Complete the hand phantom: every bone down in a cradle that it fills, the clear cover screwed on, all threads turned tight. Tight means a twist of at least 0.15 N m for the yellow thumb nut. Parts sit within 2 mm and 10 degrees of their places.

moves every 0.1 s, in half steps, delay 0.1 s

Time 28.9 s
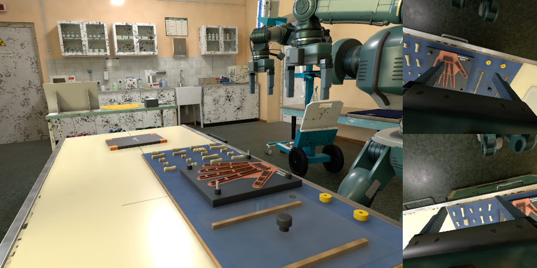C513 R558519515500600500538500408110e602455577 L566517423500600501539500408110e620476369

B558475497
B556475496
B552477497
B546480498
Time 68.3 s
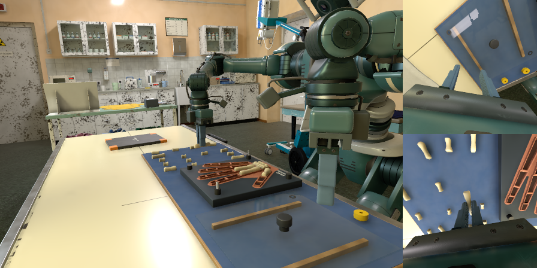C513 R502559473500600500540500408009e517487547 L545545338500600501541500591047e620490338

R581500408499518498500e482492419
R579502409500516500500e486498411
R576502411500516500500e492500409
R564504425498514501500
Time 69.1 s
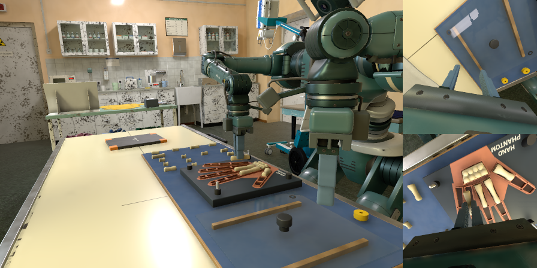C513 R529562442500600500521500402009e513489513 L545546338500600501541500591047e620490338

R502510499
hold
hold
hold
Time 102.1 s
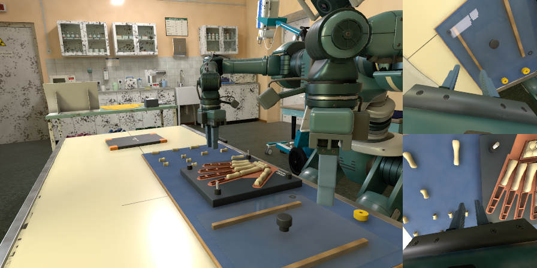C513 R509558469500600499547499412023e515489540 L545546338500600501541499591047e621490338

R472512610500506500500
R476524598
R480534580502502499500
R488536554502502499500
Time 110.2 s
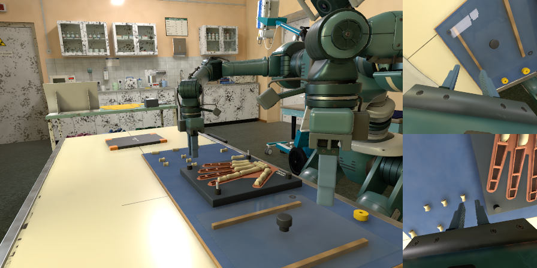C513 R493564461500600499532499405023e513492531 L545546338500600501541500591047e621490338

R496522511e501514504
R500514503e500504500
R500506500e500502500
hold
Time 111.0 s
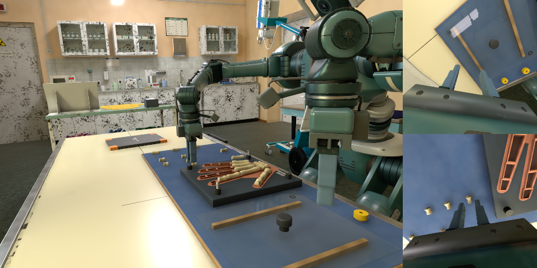C513 R492569463500600499532499405023e514494533 L545546338500600501541500591047e621490338

R500518500
R500512500
R500508500
R500504500500500500488
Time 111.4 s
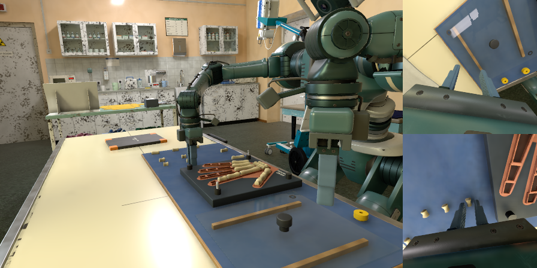C513 R492572463500600499533499406020e514496533 L545546338500600501541500591047e620490338

hold
hold
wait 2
R499492498
R501480494
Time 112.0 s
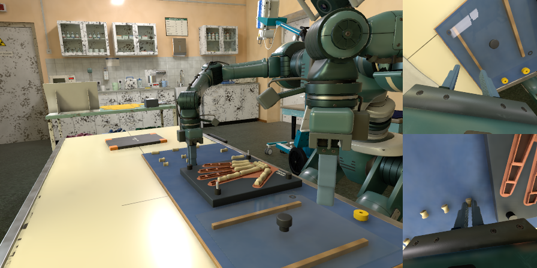C513 R492572463500600499533499406009e514496533 L545546338500600501541500591047e620490338

R506460478500496500500
R512444456500494500500
R521444427500492500500e495474439
R528458404500488500500e497478415
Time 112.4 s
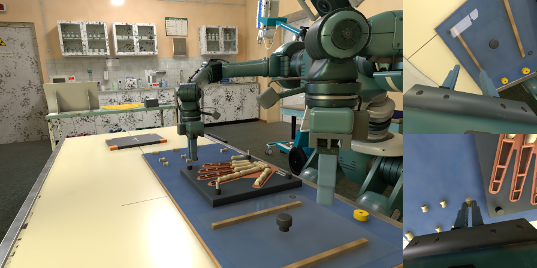C513 R493564458500600499536499407009e513493530 L545546338500600501541500591047e620490338

R531478387500486500500e502494396
R532492382500486500500e511504387
R534498382500486500500e520510386
R532502386500486500500e529510389
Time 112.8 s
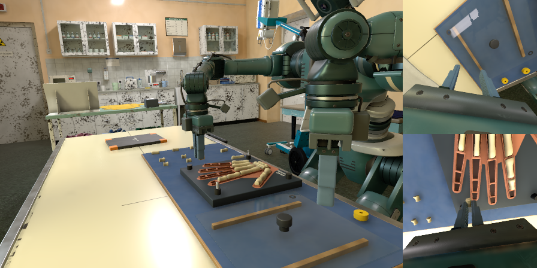C513 R500558435500600500544500410009e514491508 L545546338500600501541500591047e620490338

R527506403500488500500
R521510424498490501500
R513518453
R505522476498498501500
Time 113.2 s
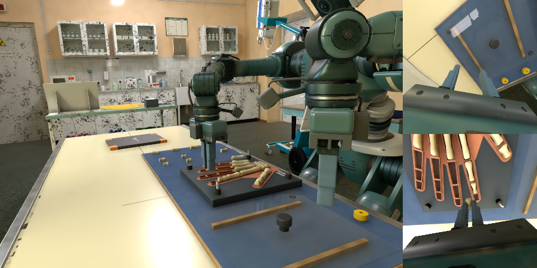C513 R506560413501600500553500415009e521494487 L545546338500600501541500591047e620490338

R500518493
R500510500
R500504500
hold
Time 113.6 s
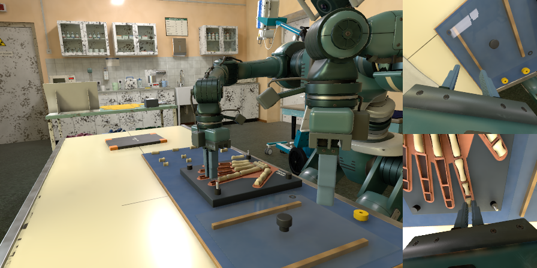C513 R507563410500600500553499415009e523496483 L545546338500600501541500591047e620490338

hold
hold
R500506500
R500514500
R500516500
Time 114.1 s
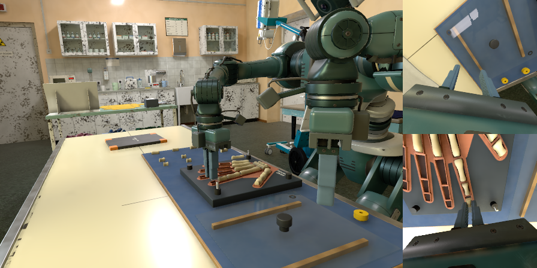C513 R507564410500600499553499415009e523497483 L545546338500600501541500591047e620490338

R500512500
R500508500
R500508500
R498506501
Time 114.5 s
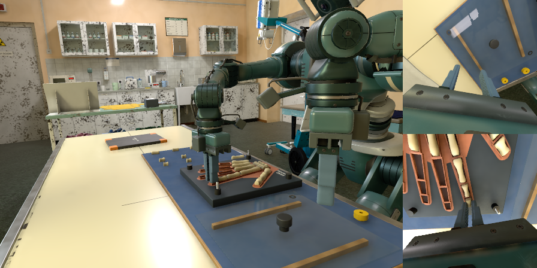C513 R507566410500600499553499415009e523498483 L545545338500600501541500591047e620490338

hold
hold
hold
R500500500500500500506
hold
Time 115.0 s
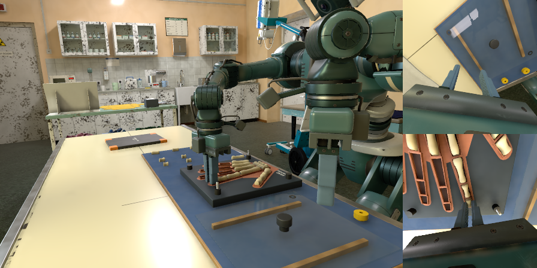C513 R507567410500600499553499415009e523499483 L545546338500600501541500591047e620490338

hold
hold
R500496500
R501490502
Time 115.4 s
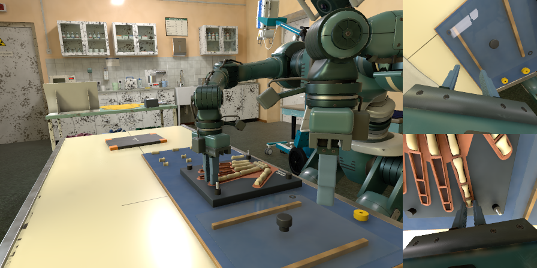C513 R507567410500600499553499415015e523499483 L545546338500600501541500591047e620490338

R504478509500502500500
R508464524500504500500
R516462545500506500508e472466553
R526474568500510500500e468470574
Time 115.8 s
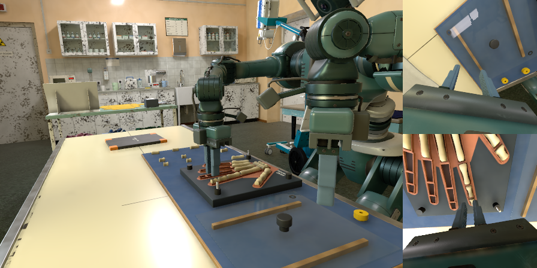C513 R508561414500600499552499414015e521496487 L545546338500600501541499591047e620490338

R533488588502514499500e470476590
R535496601502514499500
R539500606502516499500
R540502607499516498500
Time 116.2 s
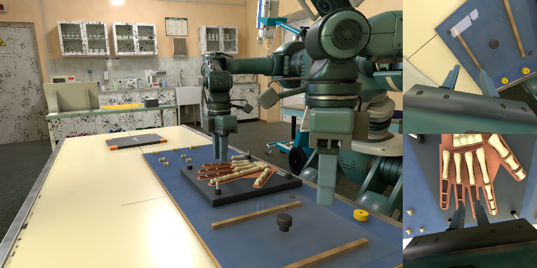C513 R516558437499600500541500409023e513489511 L545546338500600501541499591047e620490338

R540502607499516498500
R538502609502516499500e504490599
R540506607502516499500e510490594
R539512606502516499500
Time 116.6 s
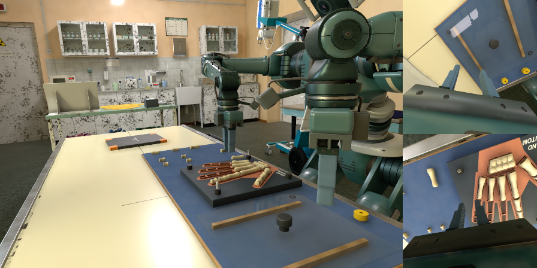C513 R524559458499600499532499405023e513488529 L545546338500600501541499591047e621490338

R534520597502514499500
R530532580502512499500
R522536556502508499500
R512534533502504499500
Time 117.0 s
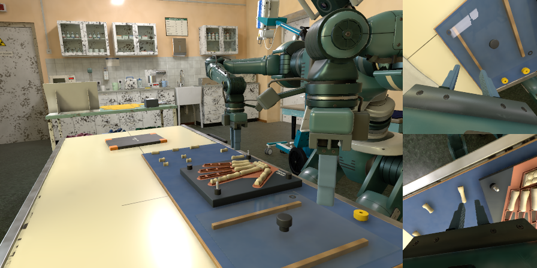C513 R531564477499600499522499402023e517490548 L545546338500600501541499591047e620489338

R506526515
R502516506500502500500
hold
R500502500
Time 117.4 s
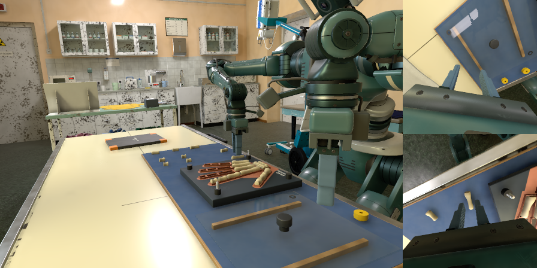C513 R532569480499600499520500402023e519493552 L545546338500600501541500591047e620489338

hold
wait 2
R500508500
R500518500500500500497
R500518500
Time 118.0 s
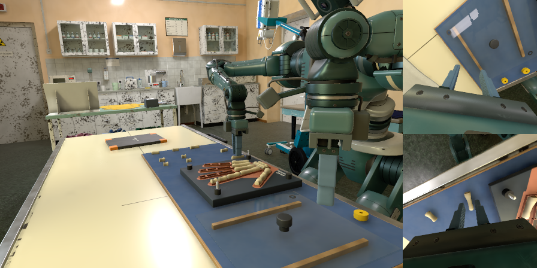C513 R532570480500600499520500402023e519493552 L545546338500600501541500591047e620489338

R500512500500500500497
R500508500
R500504500500500500489
hold
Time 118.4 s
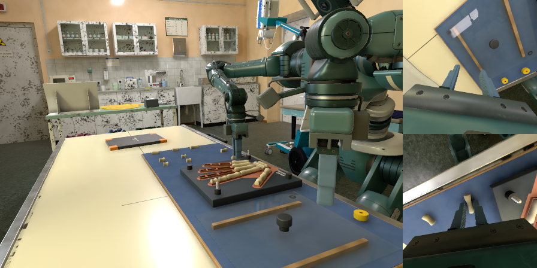C513 R532573480500600500520500402011e519495551 L545546338500600501541500591047e620489338

hold
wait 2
R499492498
R498482494500498500500
R494460479
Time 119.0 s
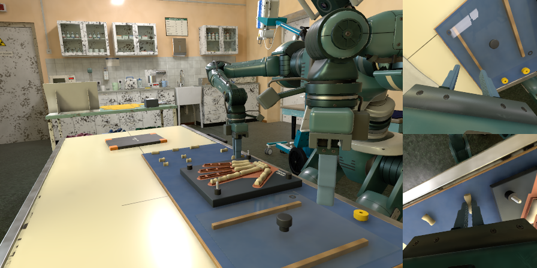C513 R532572480500600499520500402010e519495551 L545546338500600501541500591047e620489338

R489444458500496500500e487466465 Le498500501
R480444430500492500500
R472456406502490499500
R469476391500490500500
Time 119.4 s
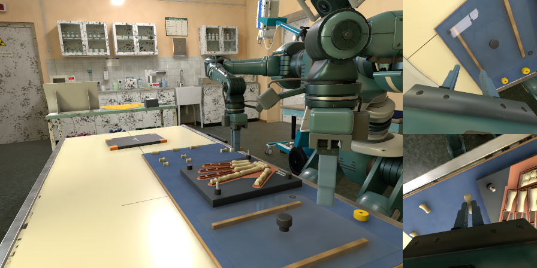C513 R529562471499600500524500403010e516489543 L545546338500600501541500591047e620489338

R467492385500488500500
R466500383500488500500
R466502388498488501500e502504396
R471506407498490501500
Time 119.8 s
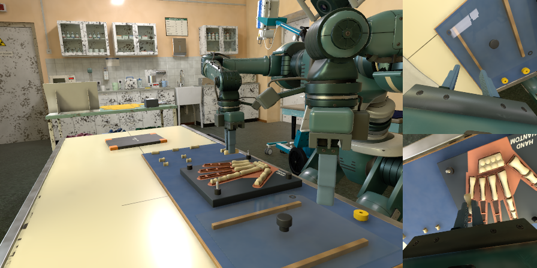C513 R522558446500600500532500405010e513489519 L545546338500600501541500591047e620489338

R476512428498492501500
R487520455
R493524480
R495518494
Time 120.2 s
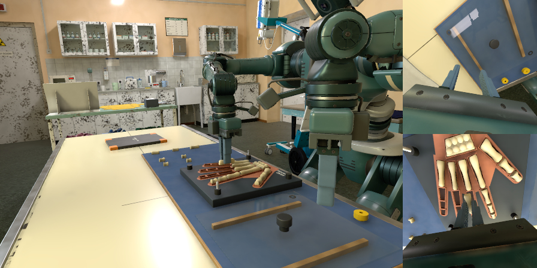C513 R518561430501600500538500407010e515491504 L545546338500600501541500591047e620489338

R499510498
R500504500
hold
hold
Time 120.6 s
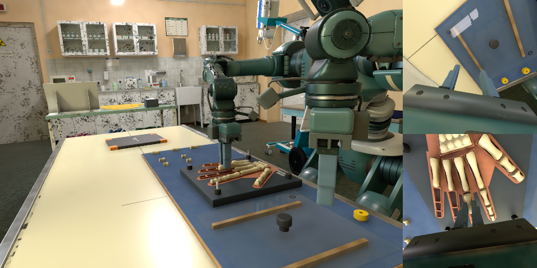C513 R517563429500600500538500407010e515493503 L545546338500600501541500591047e620489338

hold
R500508500
R501514502
R501516502
R500512500
